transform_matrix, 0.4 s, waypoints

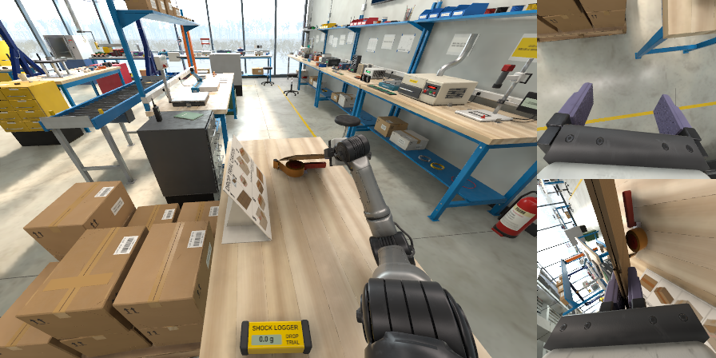R 168 -816 261, 34 -74 -58, -23 53 -82, 9. L 460 174 249, 6 -42 -91, -99 -14 0, 94. Base. Head -72 36. Camera 187 -83 644, 25 -77 -59, -95 -31 0
right matrix: -0.912 -0.232 0.339 0.168 -0.410 0.529 -0.743 -0.816 -0.007 -0.816 -0.577 0.261; gripper: 0.009
left matrix: 0.123 -0.991 0.061 0.460 -0.898 -0.137 -0.418 0.174 0.422 -0.003 -0.907 0.249; gripper: 0.094
base: 0.000 0.000 0.000
head: -1.255 0.628

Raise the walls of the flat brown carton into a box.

right matrix: -0.879 -0.285 0.382 0.234 -0.477 0.530 -0.701 -0.797 -0.003 -0.799 -0.602 0.260; gripper: 0.001
left matrix: 0.123 -0.990 0.062 0.461 -0.898 -0.137 -0.418 0.174 0.423 -0.004 -0.906 0.250
base: -0.008 -0.003 -0.067
